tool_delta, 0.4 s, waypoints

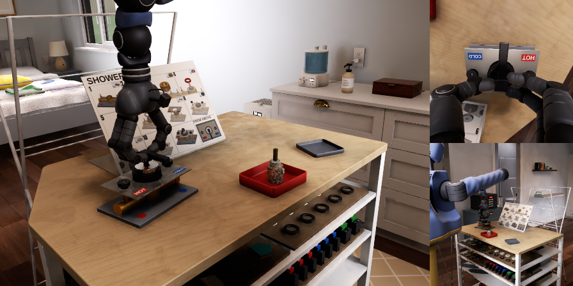R -171 307 786, 0 100 0, -60 0 -80, 18, tips 0 -22 157, 15 19 159, -15 18 159. Camera 420, -1 33 94, 100 4 0

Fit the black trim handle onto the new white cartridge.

R500499510500499499486t500510495i500492496m500491496
